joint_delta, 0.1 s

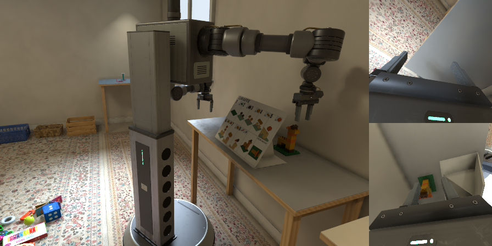R joints 79 85 -89 111 -80 -5 55, 347 -556 231, 0 0 -100, -87 50 0, 52. L joints 30 -4 -6 74 -1 -103 8, 589 194 89, 0 0 -100, 0 -100 0, 110. Torso joints 819. Base. Camera -809 -823 551, 71 62 -32, 66 -75 1

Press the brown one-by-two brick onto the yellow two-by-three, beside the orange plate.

R500509502504497502496500 B500500500
